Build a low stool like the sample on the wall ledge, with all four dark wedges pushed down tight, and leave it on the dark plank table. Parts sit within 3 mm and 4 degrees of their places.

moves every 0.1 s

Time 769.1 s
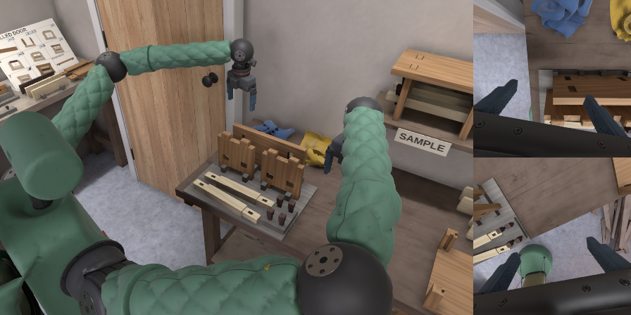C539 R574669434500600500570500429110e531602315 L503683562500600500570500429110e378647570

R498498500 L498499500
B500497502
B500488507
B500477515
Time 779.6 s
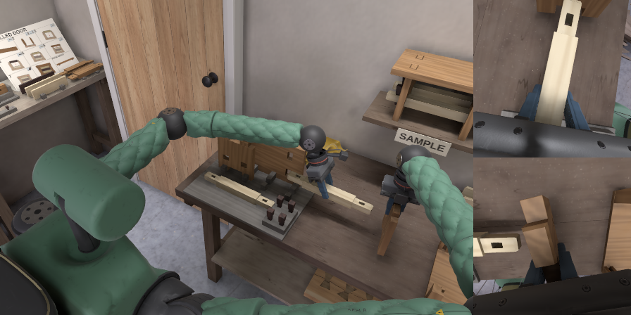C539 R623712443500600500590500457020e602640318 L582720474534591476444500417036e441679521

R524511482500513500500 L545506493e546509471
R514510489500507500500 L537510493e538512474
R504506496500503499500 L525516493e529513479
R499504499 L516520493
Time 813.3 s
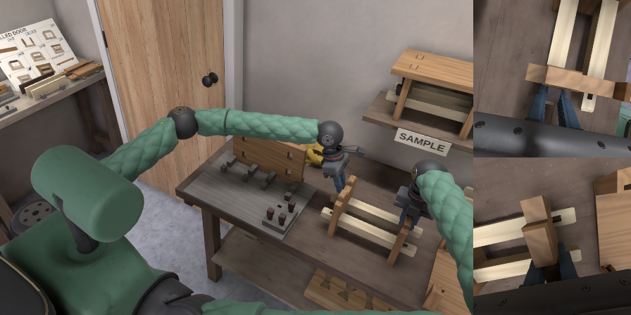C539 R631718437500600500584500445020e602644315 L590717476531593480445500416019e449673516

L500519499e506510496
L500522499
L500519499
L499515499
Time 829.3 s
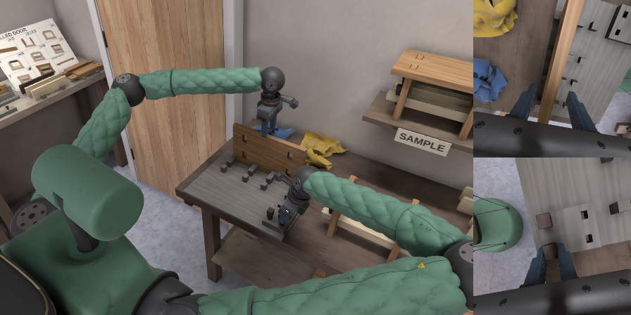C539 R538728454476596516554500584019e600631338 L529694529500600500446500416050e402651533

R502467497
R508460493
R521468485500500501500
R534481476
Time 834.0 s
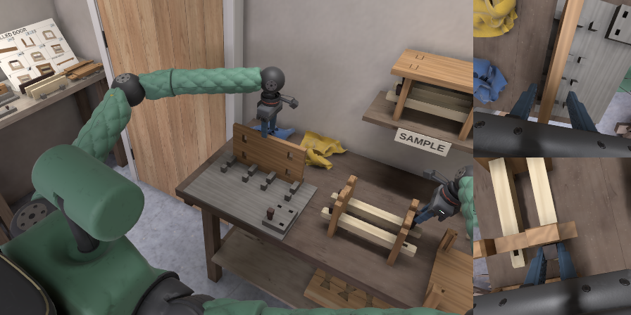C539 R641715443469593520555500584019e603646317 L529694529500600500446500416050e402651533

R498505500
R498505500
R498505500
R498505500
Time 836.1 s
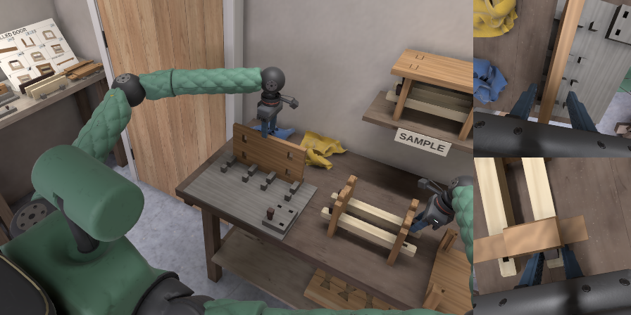C539 R641725443470593520555499584029e604649318 L529694529500600500446500416050e402651533

hold
R499495499
R503486496
R506477492
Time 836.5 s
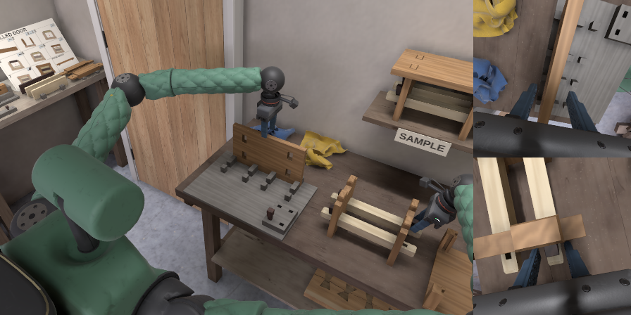C539 R641723442470593520555499584040e604649317 L529694529500600500446500416050e402651533

R501474481
R491479470e498508477
R480487460e496517463
R472495455e494524456
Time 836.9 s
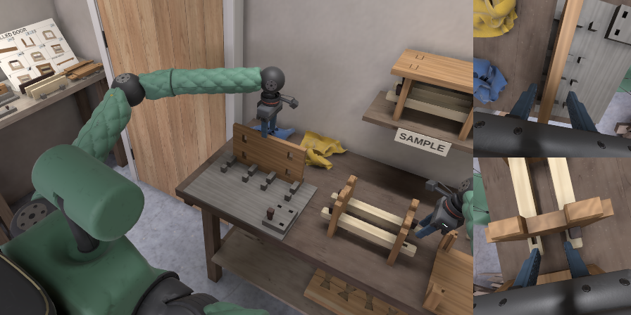C539 R637715428470593521555499584040e602652304 L529694529500600500446500416050e402651533

R468498453
R467499454
R466500457
R465500462
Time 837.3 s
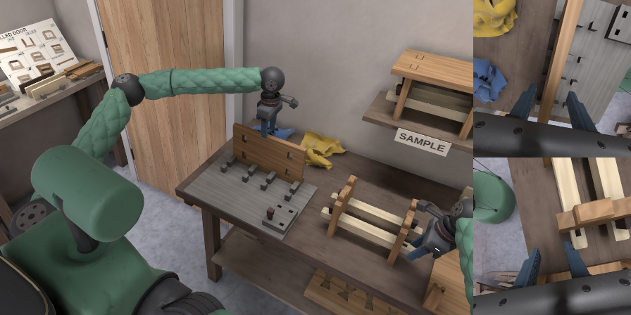C539 R623715410470593521555499584040e597669281 L529694529500600500446500416050e402651533

R463499475
R460500491
R456501509499500500500
R453501522
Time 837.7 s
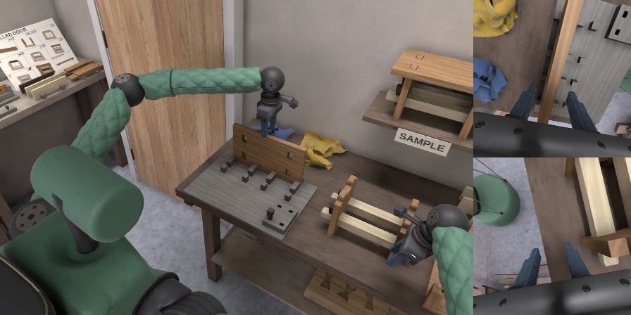C539 R606716409471593520555499583040e594679274 L529694529500600500446500416050e402651533

R451501529499499499500
R452501529e510469527
R451501530499500499500
R452501530
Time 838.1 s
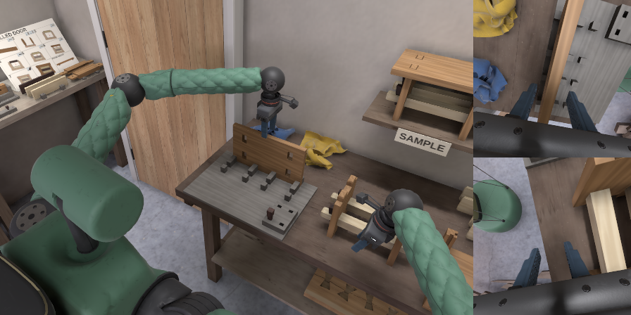C539 R586717422472594519555500584040e597667283 L529694529500600500446500416050e402651533

R452501530
R453501530500500500500
R453500531500500499500e507463546
R452501531e505464551
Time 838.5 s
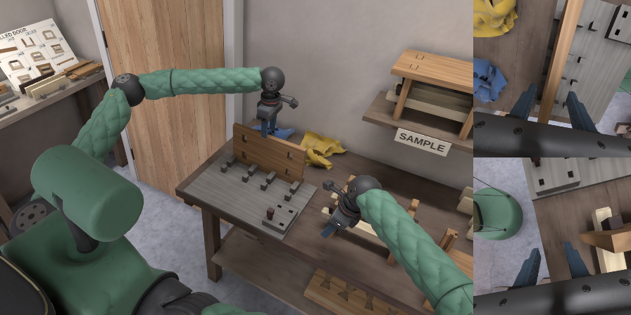C539 R566718435473595518555499584040e600650299 L529694529500600500446500416050e402651533

R452502530500500499500e503466553
R452500531e501467557
R452500531500499500500e499468559
R451501531500499500500e496469562
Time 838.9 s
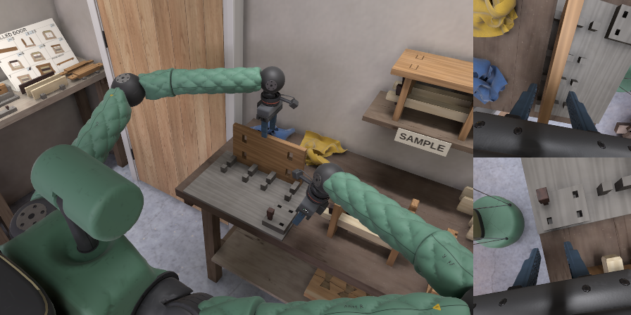C539 R546719448474595517554500584040e600636320 L529694529500600500446500416050e402651533

R452501530500500499500e493473563
R455501528e492478558
R465500522500500499500e493485548
R476499515e494491535
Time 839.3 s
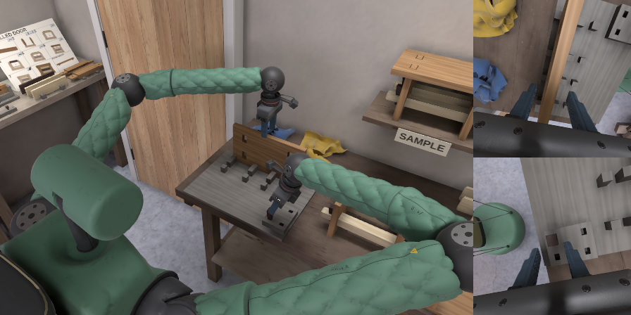C539 R531720458476596516554499584040e597624342 L529694529500600500446500416050e402651533

R489498507e498498519
R496498501e500502509
hold
hold
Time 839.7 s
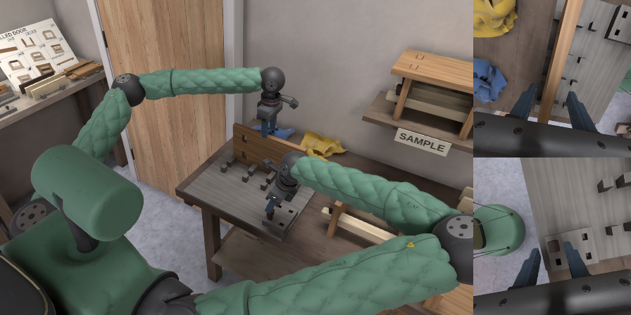C539 R528720460475596517554499584040e596623346 L529694529500600500446500416050e403651533

hold
L498499500
R499499501
R499500501
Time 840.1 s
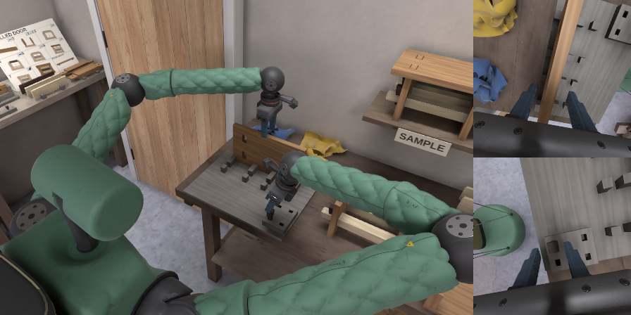C539 R528720460475596517554499584040e596623346 L529694529500600500446500416050e402651533

hold
hold
hold
R499506499
R499515499
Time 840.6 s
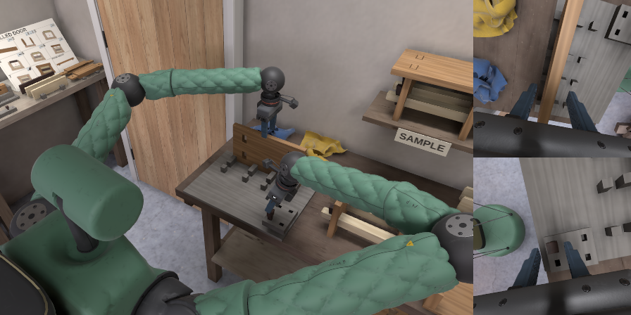C539 R528721461475595517554499584040e596623346 L529694529500600500446500416050e402651533

R500520499
R500519499
R499513499
R499507500
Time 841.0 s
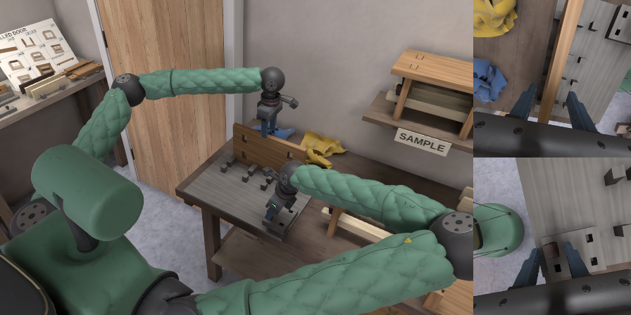C539 R528730460475595517554499584040e597626349 L529694529500600500446500416050e402651533

R499502500
hold
R498498499500500500460
hold
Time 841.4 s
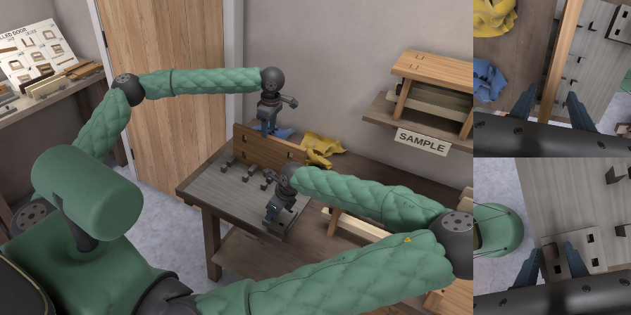C539 R528731460475595517554499584040e597626350 L529694529500600500446500416050e402651533

R499498500
hold
hold
hold
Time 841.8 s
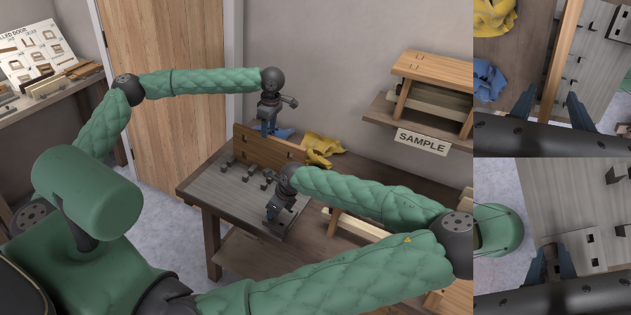C539 R528731460475595517554499584019e597626350 L529694529500600500446500416050e402651533

R499490500
R499480499
R501467498
R506461495
